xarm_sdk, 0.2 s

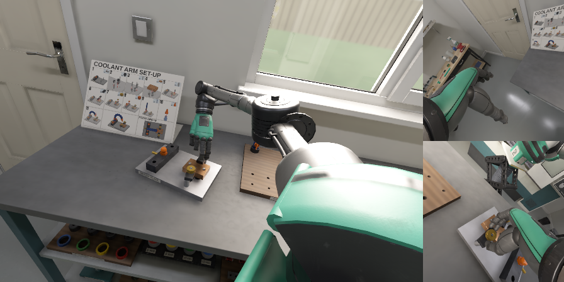R 445 -535 84, 0 0 -100, -62 78 0, 33, tips 15 23 124, 24 70 125, 6 71 125, -10 40 66, -21 39 59. L 555 -38 488, 0 0 -100, -100 0 0, 96, tips 15 12 123, 21 -106 124, 4 -106 125, -13 -107 122, -28 -104 102. Base. Head -53 26. Camera 136 -74 487, 45 -72 -53, -79 -60 14
right.set_servo_cartesian([444.6, -534.6, 83.5, -179.9, -0.3, -141.5])
right.set_gripper_position(293)
right.move_thumb(15.0, 22.5, 124.4)
right.move_index(23.9, 70.5, 125.4)
right.move_middle(6.2, 70.9, 125.4)
right.move_ring(-10.2, 40.1, 65.8)
right.move_little(-21.0, 38.5, 59.3)
left.set_servo_cartesian([555.4, -38.4, 488.5, 180.0, -0.1, -90.0])
left.set_gripper_position(850)
left.move_thumb(15.1, 12.0, 123.1)
left.move_index(21.1, -105.7, 124.2)
left.move_middle(4.0, -106.2, 125.3)
left.move_ring(-12.5, -106.9, 121.5)
left.move_little(-28.1, -104.4, 102.2)
base.move(0.0, 0.0, 0.0)
head.move(-53.4, 26.3)

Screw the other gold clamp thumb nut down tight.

right.set_servo_cartesian([444.9, -534.6, 83.2, -179.9, -0.3, -142.0])
right.set_gripper_position(245)
right.move_thumb(15.0, 27.6, 124.4)
right.move_index(23.9, 65.5, 125.4)
right.move_middle(6.2, 65.9, 125.4)
right.move_ring(-10.3, 40.1, 65.7)
right.move_little(-21.4, 38.9, 58.7)
left.set_servo_cartesian([555.4, -38.3, 488.4, 180.0, -0.1, -90.0])
